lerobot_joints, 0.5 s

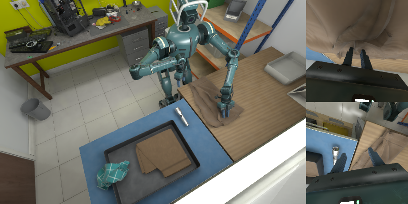R joints 99 60 -79 134 100 -94 45, 338 -190 180, 14 8 -99, -51 86 0, 66. L joints 85 7 -102 56 68 -52 51, 676 14 20, 54 -11 -84, 18 98 -1, 23. Torso joints 320. Base. Camera 903 -668 1021, -50 21 -84, 44 90 -4
{"right_j1.pos": 99.1, "right_j2.pos": 60.1, "right_j3.pos": -78.9, "right_j4.pos": 134.1, "right_j5.pos": 100.0, "right_j6.pos": -93.6, "right_j7.pos": 44.7, "right_grip.pos": 60, "left_j1.pos": 85.0, "left_j2.pos": 6.6, "left_j3.pos": -102.5, "left_j4.pos": 55.8, "left_j5.pos": 67.9, "left_j6.pos": -51.9, "left_j7.pos": 50.6, "left_grip.pos": 21, "t1.pos": 319.8, "forward.pos": 0.0, "left.pos": 0.0, "turn_left.pos": 0.0}

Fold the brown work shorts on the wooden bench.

{"right_j1.pos": 99.1, "right_j2.pos": 60.1, "right_j3.pos": -79.0, "right_j4.pos": 134.0, "right_j5.pos": 100.0, "right_j6.pos": -93.6, "right_j7.pos": 44.7, "right_grip.pos": 60, "left_j1.pos": 84.9, "left_j2.pos": 6.6, "left_j3.pos": -102.5, "left_j4.pos": 55.7, "left_j5.pos": 68.0, "left_j6.pos": -52.1, "left_j7.pos": 50.4, "left_grip.pos": 7, "t1.pos": 319.7, "forward.pos": 0.0, "left.pos": 0.1, "turn_left.pos": 0.0}
